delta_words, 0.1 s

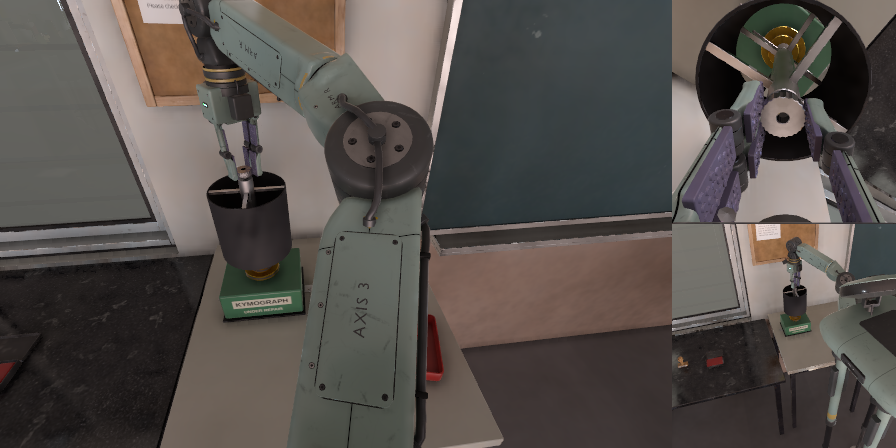R -175 265 545, 0 100 0, -74 0 -67, 29. Base. Camera 615, 0 59 81, 100 0 0

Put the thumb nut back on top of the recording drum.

R down 1 away 2 cw 28 close 11 B500500500
